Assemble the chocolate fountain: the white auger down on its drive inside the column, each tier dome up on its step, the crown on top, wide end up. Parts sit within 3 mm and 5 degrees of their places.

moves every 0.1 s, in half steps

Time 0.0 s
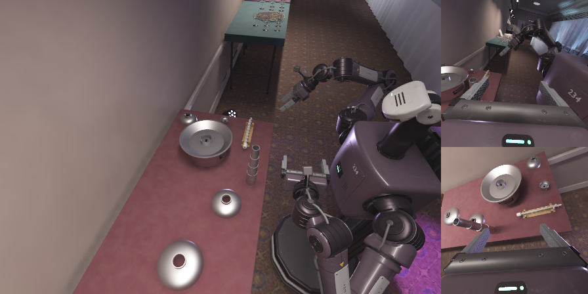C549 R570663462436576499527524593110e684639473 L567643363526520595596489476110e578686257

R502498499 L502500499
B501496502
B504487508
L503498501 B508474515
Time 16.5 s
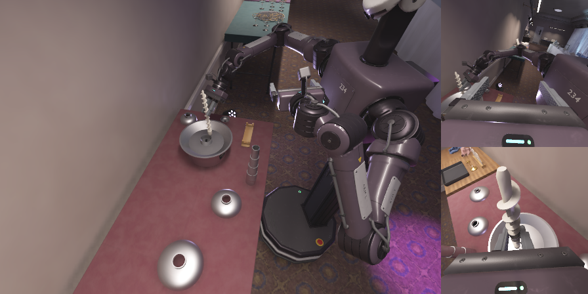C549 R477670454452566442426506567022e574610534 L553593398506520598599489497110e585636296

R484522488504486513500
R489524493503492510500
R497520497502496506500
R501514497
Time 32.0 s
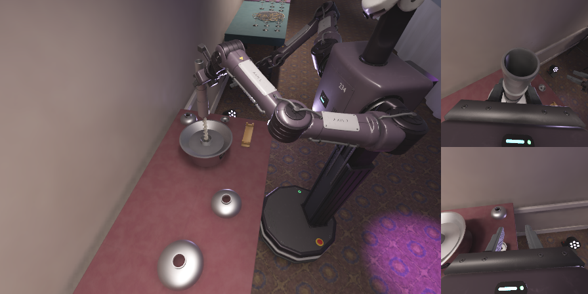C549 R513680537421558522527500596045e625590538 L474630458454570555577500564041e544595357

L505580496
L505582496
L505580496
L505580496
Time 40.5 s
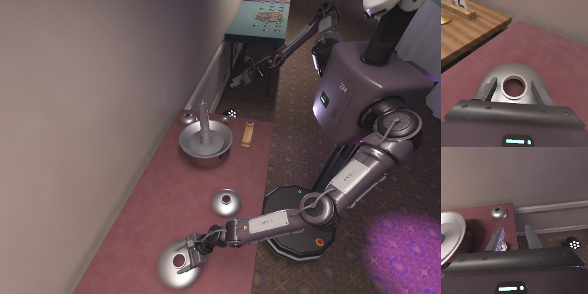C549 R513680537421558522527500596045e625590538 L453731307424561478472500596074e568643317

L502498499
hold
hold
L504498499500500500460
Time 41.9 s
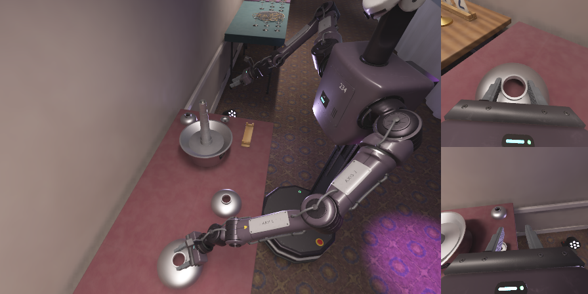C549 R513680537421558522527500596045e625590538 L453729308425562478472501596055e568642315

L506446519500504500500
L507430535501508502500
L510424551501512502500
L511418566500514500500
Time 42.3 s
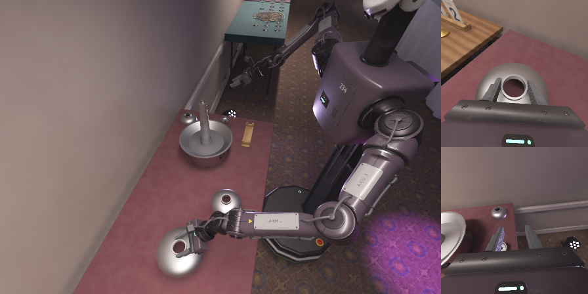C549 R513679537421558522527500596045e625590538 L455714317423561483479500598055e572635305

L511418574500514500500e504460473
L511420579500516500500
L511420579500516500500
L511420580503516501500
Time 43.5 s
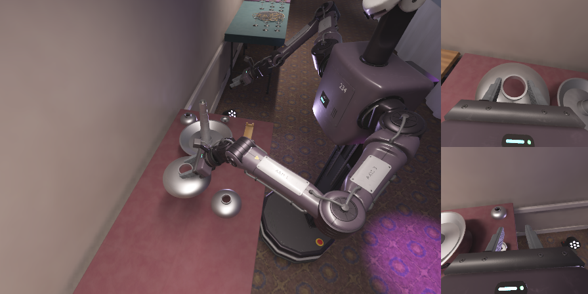C549 R513680537421558522527500596045e625590538 L462663372422562512515501599055e566618303

L516432587503514501500
L516434587502514499500
L514434590500516500500
L515438592500516500500e460472546
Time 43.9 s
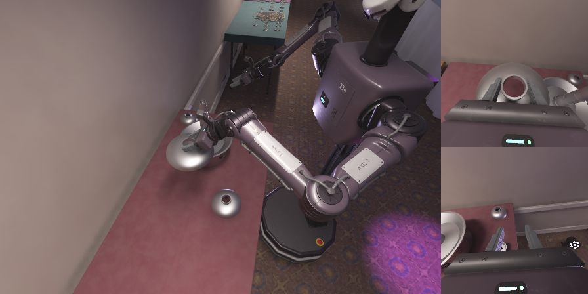C549 R513680537421558522527500596045e625590538 L465651390424562520525500597055e558614311

L516440594500516500500e461470555
L518444595500516500500e464474556
L519448597501516502500
L518454599501516502500
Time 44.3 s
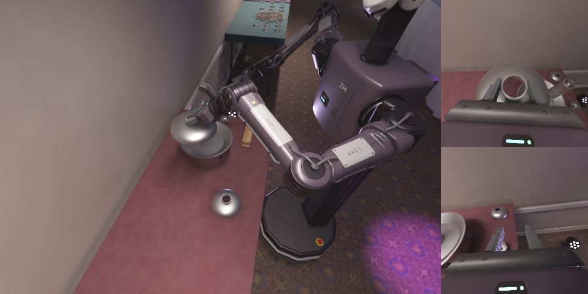C549 R513680537421558522527500596045e624589538 L468637415427561530539500592055e551608324

L518460601500516500500
L519470603500516500500
L519478603501516502500
L521492603501516502500
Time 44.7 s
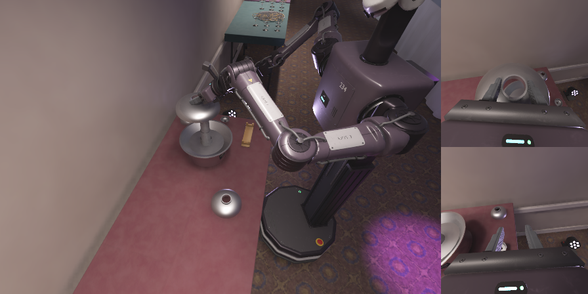C549 R513680537421558522527500596045e624590538 L471632439431561539550501587055e545604340

L520506594502514499500
L516522577502512499500
L512532557501508502500
L508536531501506502500
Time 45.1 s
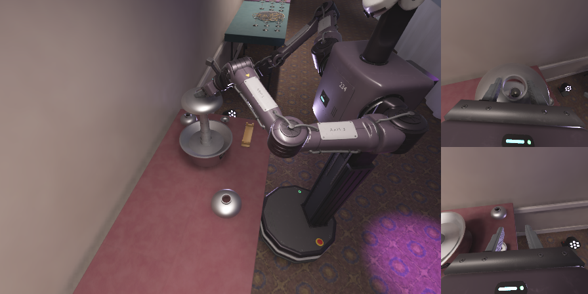C549 R513680537421558522527500596045e624590538 L474638455435561544556501583055e544605352

L506534513
L504528501
L506516498
L503506497
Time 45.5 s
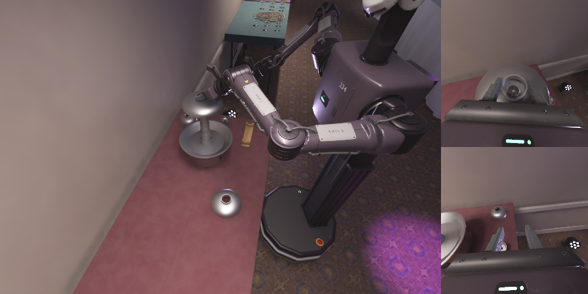C549 R513679537421558522527500596045e624589538 L474644456435561545557500582055e544608352

hold
hold
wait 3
L505496496
hold
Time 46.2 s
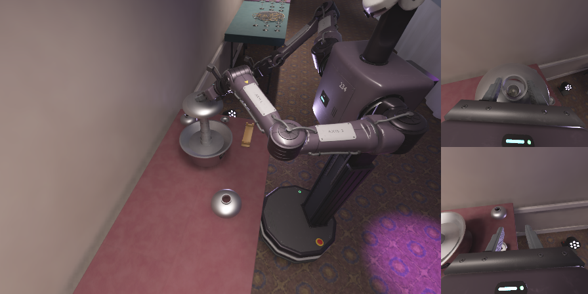C549 R513680537421558522527500596045e624589538 L474644456435561545557500582055e544608352

hold
L503496497
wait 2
L503502497
L503508497
L503520497
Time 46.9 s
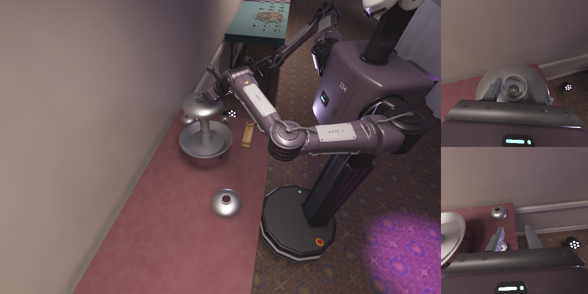C549 R513680537421558522527500596045e624590538 L474645456435561545557500582055e544608352

L502532499
L502544499500500500500
L503554497
L503560497
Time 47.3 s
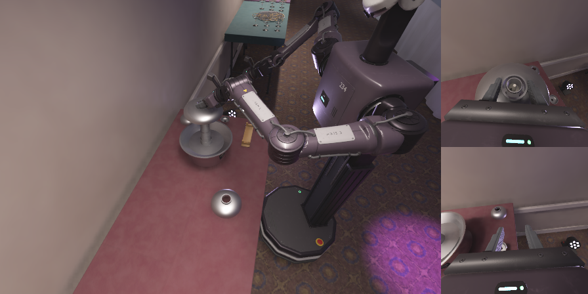C549 R513680537421558522527500596045e624590538 L474655456435562545557500582055e544613351

L503560497
L505560496
L503556497500500500500
L503550497
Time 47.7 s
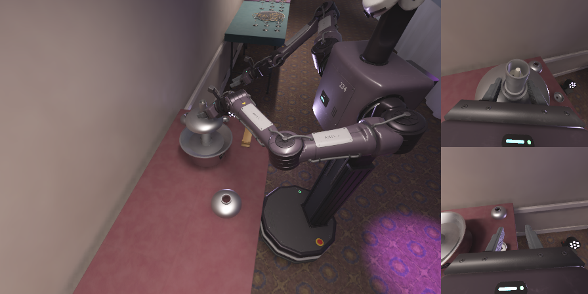C549 R513680537421558522527500596045e624590538 L474667455435562545557500582055e545618351

L504542499
L504532499
L503524497
L503524497
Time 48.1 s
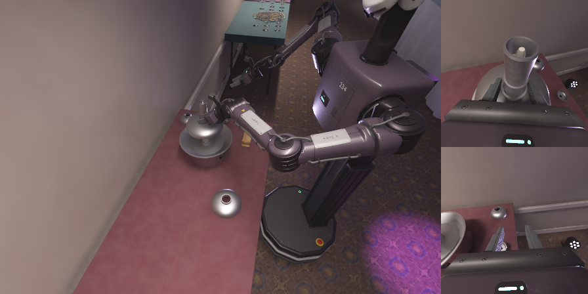C549 R513680537421558522527500596045e624589538 L474677456435562545557500582055e546622352

L504528499
L504534499
L503538497
L503538497
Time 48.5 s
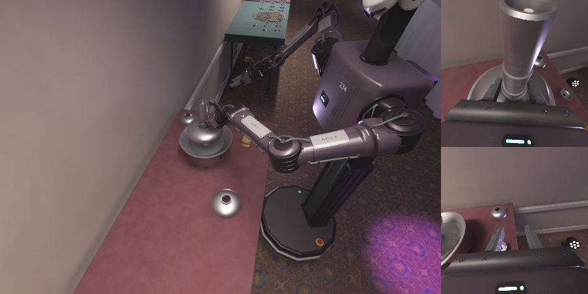C549 R513680537421558522527500596045e624590538 L474686456435562545557500582055e547625354

L503532497
L504524499
L504516499
L503508497
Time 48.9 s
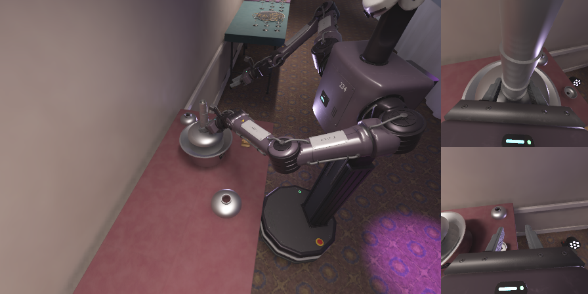C549 R513680537421558522527500596045e624590538 L474692456435562545557500582055e548627355

L503502497
hold
hold
L501498497500500500517
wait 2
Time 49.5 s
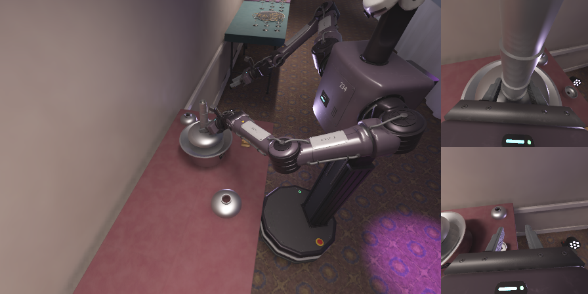C549 R513680537421558522527500596045e624590538 L474692456435562545557500582056e548628355

hold
hold
hold
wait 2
L511496494500500500514
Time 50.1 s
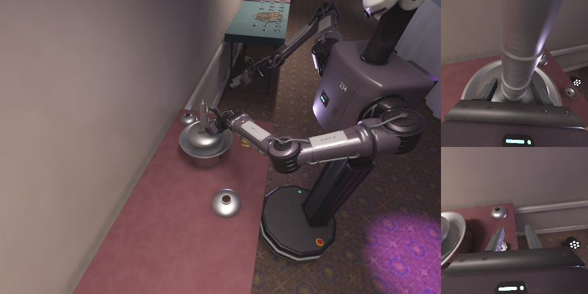C549 R513680537421558522527500596045e624590538 L474692456435562545557500582072e548628355

L517492488
L527486479
L538482469500498500508
L546482454500496500500
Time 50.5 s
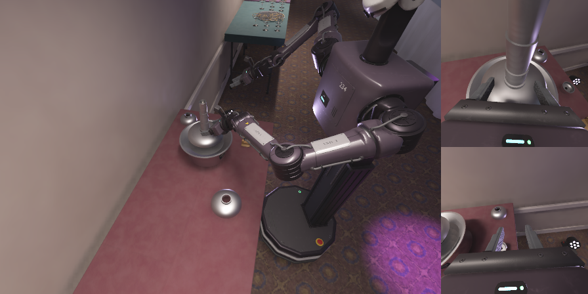C549 R513680537421558522527500596045e624590538 L481689450435562544556500583086e548627348

L550484442499494498500
L550492427499490496500
L548500415499488496500
L546510407499486496500
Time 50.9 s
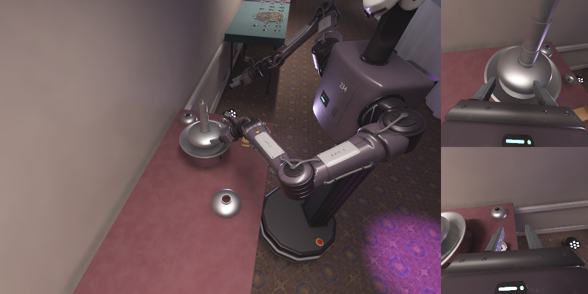C549 R513680537421558522527500596045e624590538 L492688433433564538550500587080e551626332

L540520403499484496500
L536530402499484496500
L532536403499484496500
L530540404499484496500
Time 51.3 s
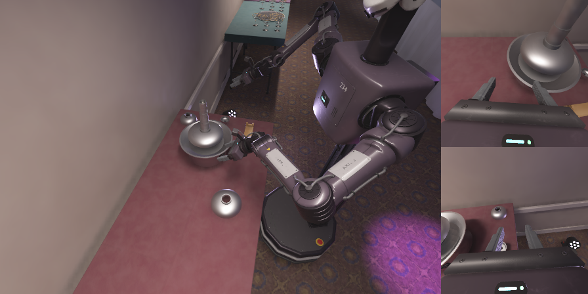C549 R513680537421558522527500596045e624590538 L499695412431566530539499592080e558627317

L528544405499484496500
L524548406499484496500
L521552409499484496500
L517556410497484497500
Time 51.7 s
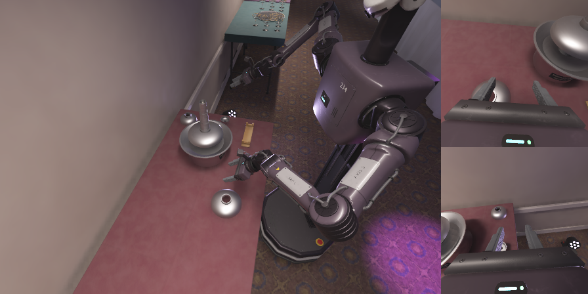C549 R513680537421558522527500596045e624590538 L503705394430568521528499596080e567627306

L514558413497486497500
L511554423499486496500
L509546436499488498500
L504534454499492498500
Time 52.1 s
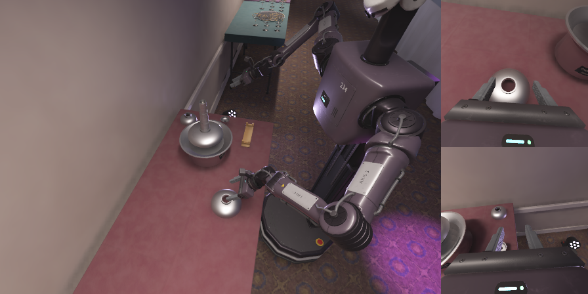C549 R513680537421558522527500596045e624590538 L506718376430570513518500598080e573628301

L501522472499494498500e499500498
L502510487
hold
hold
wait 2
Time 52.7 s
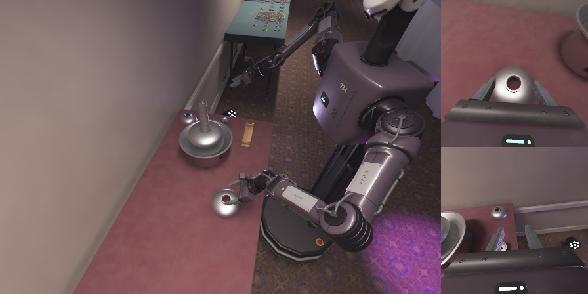C549 R513680537421558522527500596045e625590538 L506720374430571511516500599080e573628300

hold
L500500500
hold
L502500499
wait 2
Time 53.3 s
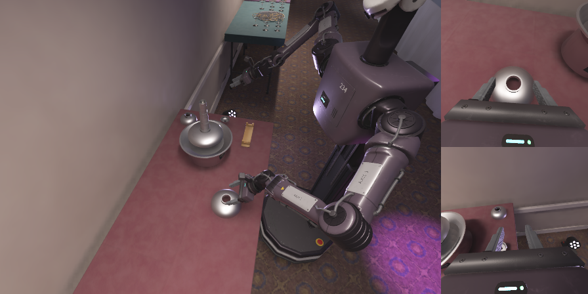C549 R513680537421558522527500596045e625590538 L505720374430571511516500599080e573628301

L500504500501500502488
L496512499
L494520500
L490528501
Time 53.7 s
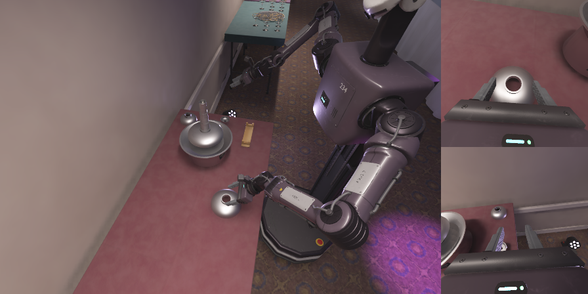C549 R513680537421558522527500596045e625590538 L504723374430570511516500599078e572629302

L487530500
L489530499500502500500
L491526499
L494516500
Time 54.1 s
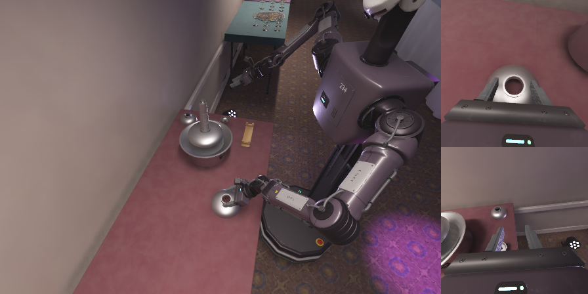C549 R513680537421558522527500596045e625590538 L501730374430570512516500599068e570633306

L497508499
L499504498
hold
L502500499
hold
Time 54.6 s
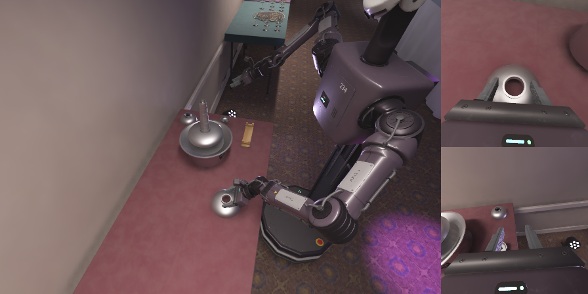C549 R513680537421558522527500596045e625590538 L500732374430570512516500599068e570634307

hold
L501498497500500500460
L502498499500500500460
L502498499500500500460
L502500499500500500460
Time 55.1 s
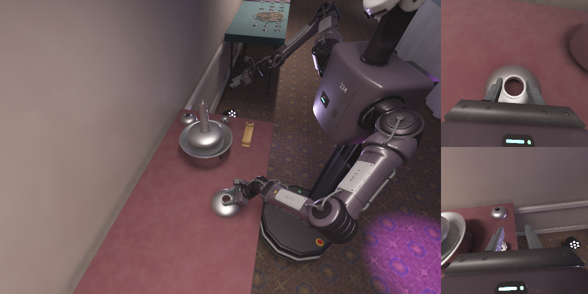C549 R513680537421558522527500596045e625590538 L500732375430571512516500599049e570634307

L501500497501500502460
L501500497501500502490
L503500497500500500490
L503500497500500500490
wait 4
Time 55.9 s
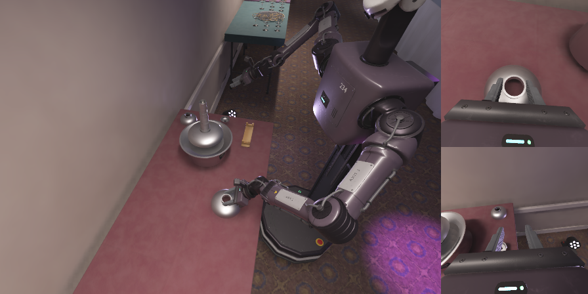C549 R513680537421558522527500596045e625590538 L500732374430570512517500599049e570634307

L502490499
L502480499
L497460505
L497444511500502500500
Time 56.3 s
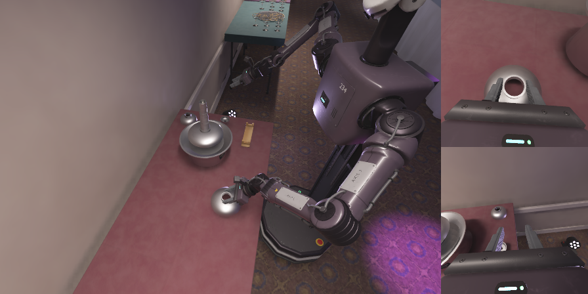C549 R513680537421558522527500596045e625590538 L500726375430570512517500599049e570632305

L496426520500506500500
L492412528500508500500
L488404535500508500500
L488404542500508500500e485470501
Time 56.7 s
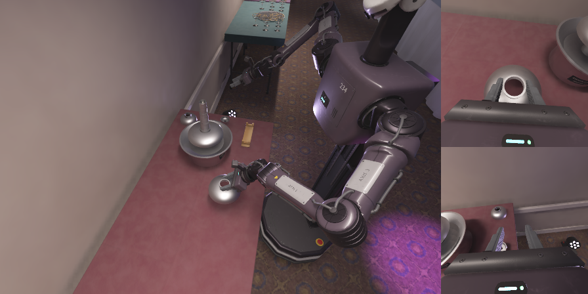C549 R513680537421558522527500596045e625590538 L498709381431570515522500598049e570625302

L488404542500510500500e481468506
L487402544500510500500e477470512
L487402544500510500500
L487404544500510500500
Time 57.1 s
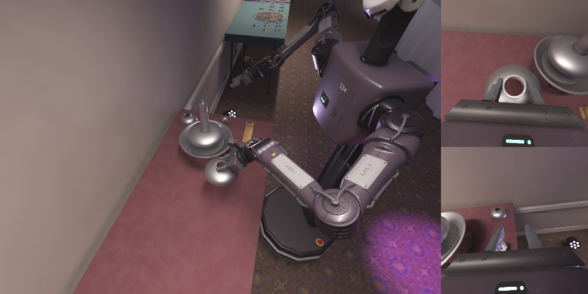C549 R513680537421558522527500596045e625590538 L495685392432570521530500595049e565619304

L486406547500510500500
L484406549500510500500
L485408551501510502500
L485410551501510502500
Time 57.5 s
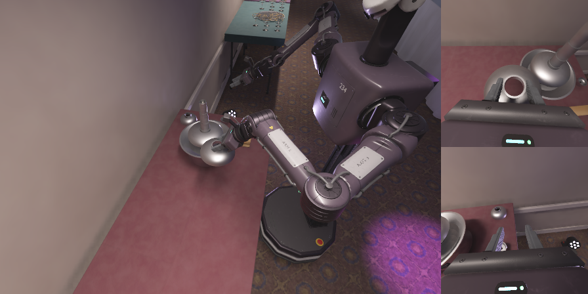C549 R513680537421558522527500596045e625590538 L491667402434570526537500593049e558612311

L484410554500510500500e465452547
L483412558500510500500
L480416561500508500500
L479420566500510500500
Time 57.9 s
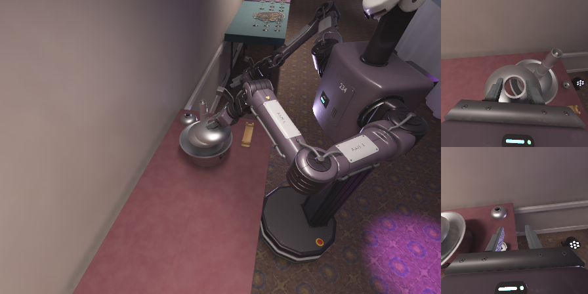C549 R513680537421558522527500596045e625590538 L486646418436571531544500590049e551602322

L479424572501510502500
L479434576501510502500
L476448581501510502500
L474462588503510501500
